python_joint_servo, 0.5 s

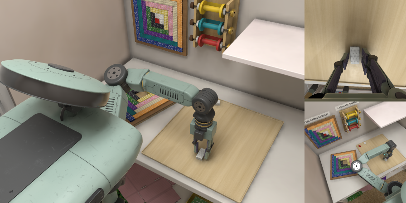R joints -36 109 74 125 66 91 -96, 541 -189 35, 0 0 -100, 8 -100 0, 35. Torso joints 495. Base. Camera -198 -526 939, 62 47 -63, 56 -82 -6
arm.servo_j([-0.630, 1.896, 1.296, 2.182, 1.153, 1.596, -1.683])
arm.gripper.move(0.035)
torso.move(0.495)
base.move(0.000, 0.000, 0.000)

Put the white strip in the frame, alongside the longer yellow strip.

arm.servo_j([-0.630, 1.892, 1.306, 2.188, 1.161, 1.590, -1.684])
arm.gripper.move(0.014)
